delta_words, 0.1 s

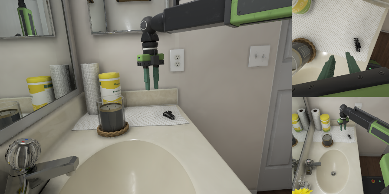R 21 137 716, 1 100 0, 87 -1 49, 32. Camera 1111, -1 25 97, 100 5 0

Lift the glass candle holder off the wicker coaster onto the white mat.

R left 63 near 26 tipaway 0
